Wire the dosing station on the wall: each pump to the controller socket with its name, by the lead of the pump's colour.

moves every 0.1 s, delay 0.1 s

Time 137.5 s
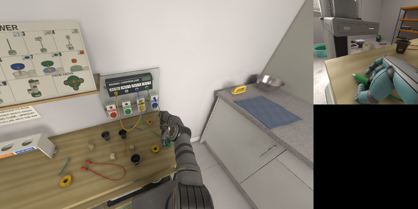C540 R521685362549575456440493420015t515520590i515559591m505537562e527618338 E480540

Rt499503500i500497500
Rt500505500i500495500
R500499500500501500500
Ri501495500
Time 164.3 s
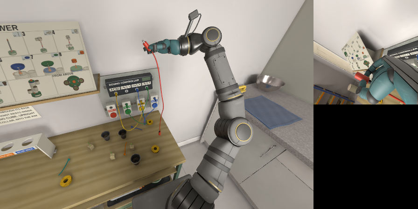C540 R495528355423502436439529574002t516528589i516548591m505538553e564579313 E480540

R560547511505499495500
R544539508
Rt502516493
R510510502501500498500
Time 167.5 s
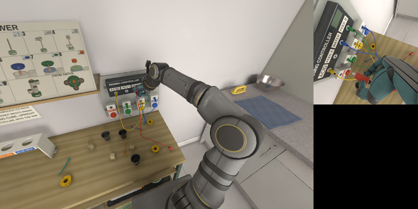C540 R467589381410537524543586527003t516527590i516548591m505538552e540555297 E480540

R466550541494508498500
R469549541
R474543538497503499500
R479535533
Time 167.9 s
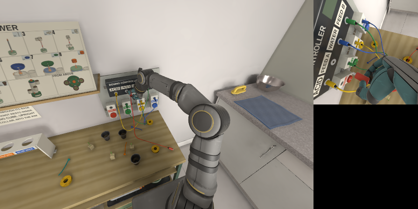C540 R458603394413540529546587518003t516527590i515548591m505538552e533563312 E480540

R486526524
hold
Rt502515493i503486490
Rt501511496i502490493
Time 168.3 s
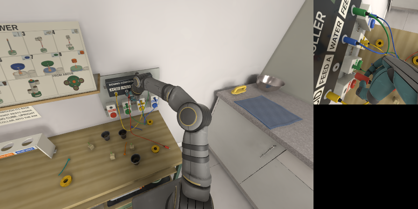C540 R453610401414541529547587517003t516527590i515548591m505538552e529568318 E480540

R500501501t501507498i501493496
Ri501492495
hold
hold
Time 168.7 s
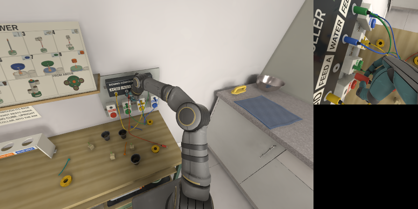C540 R453611401414541529547587517003t515527591i516548591m505538552e529568319 E480540

hold
hold
hold
hold
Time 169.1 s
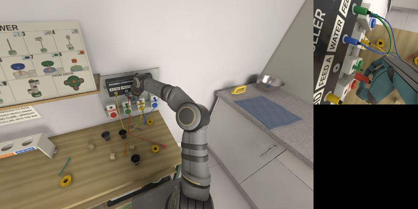C540 R453611401414541529547587517003t515527591i517548591m505538552e529568319 E480540

R497499509500499500500
R493499518
R490499525499498500500
R489500525
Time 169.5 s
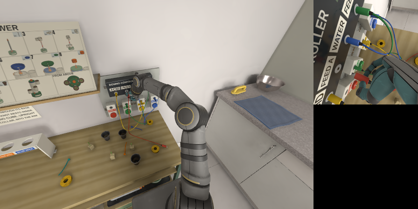C540 R452611404413541529547587517003t515527591i517548591m505538552e526572322 E480540

R492500520t502509496
R494500513499499500500
R497500509t502508496
R498500506
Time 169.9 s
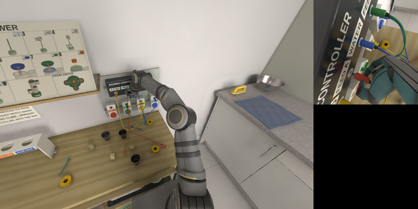C540 R449611410413542527547587517003t515527591i517548591m505538552e520578326 E480540

R499500506
R499499505t502509496
R499499504t503511496i501490494
Rt503512495i501488493
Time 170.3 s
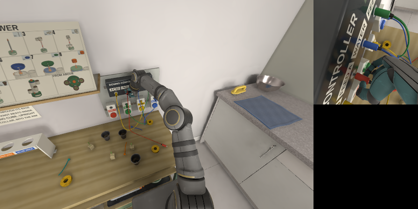C540 R448611412413542526547587517003t515527590i517548591m505538552e519579327 E480540

Rt503514494i502487492
Rt503516492i503486491
Rt504518491i504485490
Rt504517491
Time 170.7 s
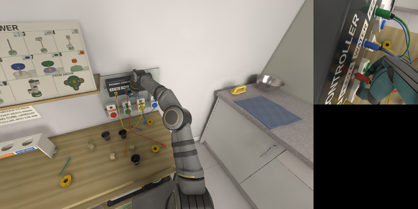C540 R448611412413542526547587517003t515527590i516548591m505538552e518579327 E480540

R500500502t504518490i504484489
R499500504t504519490i504483488
R498500506
R498500508
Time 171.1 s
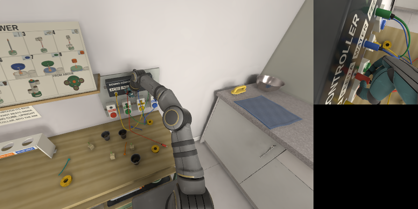C540 R448611412413542526547587517002t515528590i515548591m505538552e518580328 E480540

R497500509
R497501508
R497501509
hold
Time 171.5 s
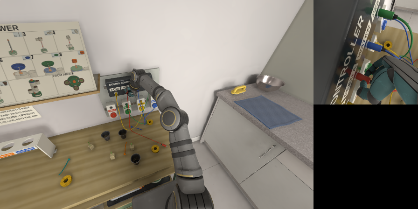C540 R448611414413542526547587517002t514528589i515548591m505538552e515582329 E480540

Rt503519489
R498501505
R499501502
R500501499
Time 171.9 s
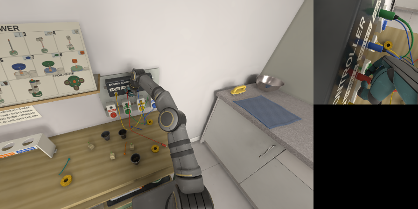C540 R447610415413542526547587517002t513529589i515548591m505538552e514583330 E480540

R501501498
R501501498
hold
hold
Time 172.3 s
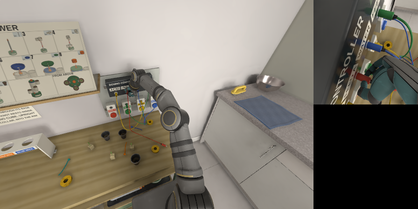C540 R448611413413542527547587517002t513529589i515548591m505538552e517581328 E480540

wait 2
R500500501t503515492i503486492
Rt501505498i501495498
Rt500499500i500501500
Rt500499500
Rt500499500i500501500
R501499501t500498500i500502500
R507497498t500494500i499506500m500500502
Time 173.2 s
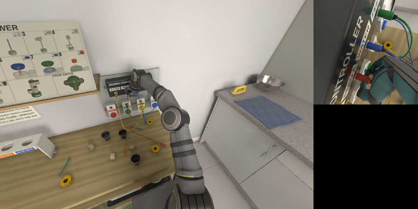C540 R448611413413542526547587517005t513526590i515551591m505538552e517581328 E480540

R513493495t500491502i498510500m500499505
R520491489t501494500i499507500m500499507e525483492
R522490485t501498500m500499506
R521492482m500500505
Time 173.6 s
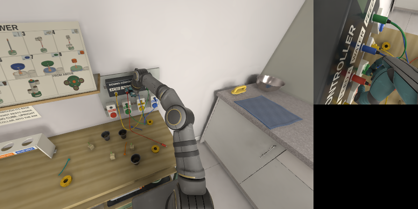C540 R453609411413542526547587517016t514519590i514559591m505536559e523576326 E480540

R518493483t500501500
R512496487m500500502
R507498493
hold
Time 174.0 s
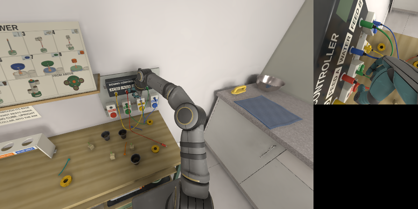C540 R457607406413542527547587517016t514519590i514559591m505536562e529572322 E480540

hold
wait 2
R509497489
R517495477501499500500
R527494465502493498500
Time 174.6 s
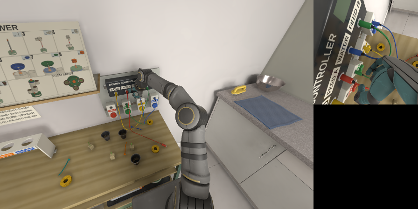C540 R458607405413542526547587517016t514519590i514559591m505536562e531569319 E480540

R531495461503485497500e534479469
R528498468505476495500e532491481
R523500478506469494500
R518501486507465493500
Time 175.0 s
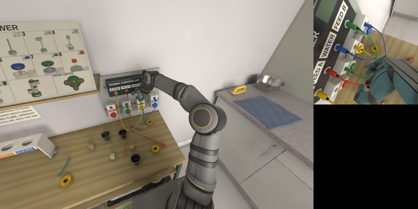C540 R467605394411544514546584528016t514519590i514559591m505536562e541564312 E480540

R516502490508463493500
R515502492508463493500
R514503492508463494500
R514504492508463495500
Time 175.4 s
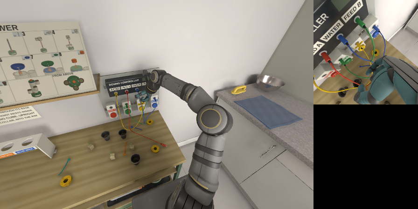C540 R472606389415551484537578551016t514519590i514559591m505536562e545568315 E480540

R513505491509463496500e508518514
R513506491510463496500e508518513
R513507491510463497500
R513509490510462498500
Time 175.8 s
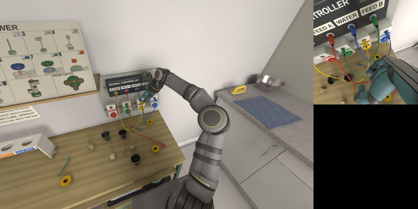C540 R476608386430557458517570569016t514519590i514559591m505536562e547574319 E480540

R512510490510462499500
R512511490510463501500
R512512490510463502500
R512513489510463503500
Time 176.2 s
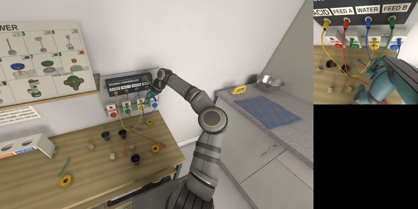C540 R481611382451564441487562577016t514519590i514559591m505536562e549578322 E480540

R512514489510463503500e507518509
R512515488510463504500
R512516489509463505500
R512517488508463506500
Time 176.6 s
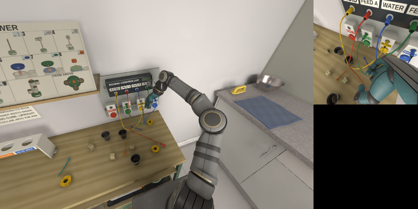C540 R485616378474569433455553572016t514519590i514559591m505536562e551584325 E480540

R512518488508463507500
R512520488507463508500
R513521488506463508500
R513522487505463509500e501522509
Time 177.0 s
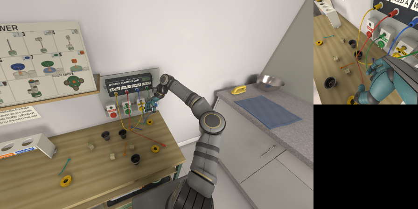C540 R490622374496574433426543552016t514519590i514559591m505536562e552589327 E480540

R513523487505463509500e501524509
R512524487504463510500
R513526487503462510500
R512526487501462510500
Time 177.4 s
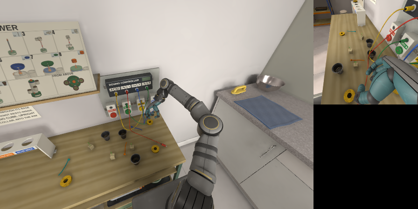C540 R494630370514578439408533521016t514519590i514559591m505536562e552596330 E480540

R513528487500463510500
R513529487499463510500
R513530486498463510500
R513531486497463510500e491512506
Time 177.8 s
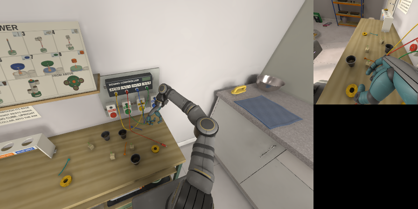C540 R499638367528580447404522482016t514519590i514559591m505536562e550603332 E480540

R513532486496463510500e489506505
R513533487495463510500e487501504
R513534487495463509500e485500505
R514534487494463509500e485501505
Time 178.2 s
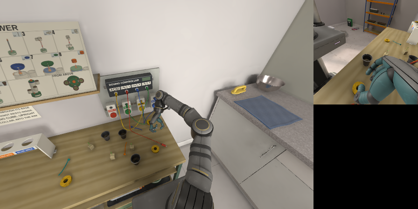C540 R503649363539582458417511445016t514519590i514559591m505536562e547604334 E480540

R514535487493463508500e484500504
R514535487493463508500e483498504
R513534487493465508500e482495504
R512529489494469507500e484494503
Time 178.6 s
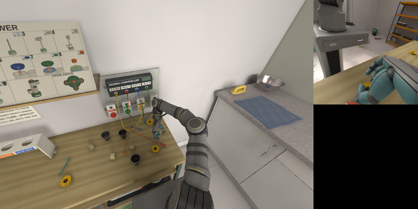C540 R508660359546583469444500417016t514519590i514559591m505536562e542604335 E480540

R510523491495475506500e487494502
R507515494
R504508497499492502500
hold
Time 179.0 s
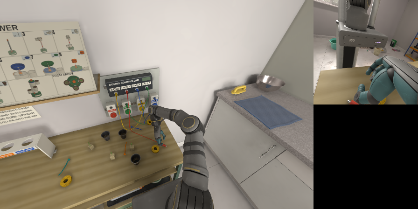C540 R511667356548584477467493406016t514519590i514559591m505536562e539603335 E480540

hold
hold
R500499500
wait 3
R499500499
